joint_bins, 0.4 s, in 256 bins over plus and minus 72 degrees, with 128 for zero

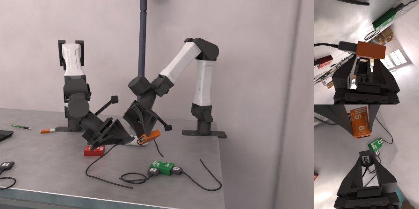R joints 23 26 97 33 47 61, 392 -1 92, 0 74 -67, 48 59 65, 34. L joints 61 -3 138 -6 130 -21, 335 58 80, 85 -20 -49, 50 56 66, 44. Camera 1211 153 411, -97 -6 -24, -6 100 1

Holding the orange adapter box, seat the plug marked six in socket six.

132 126 133 121 128 132 81 130 130 127 127 132 128 117
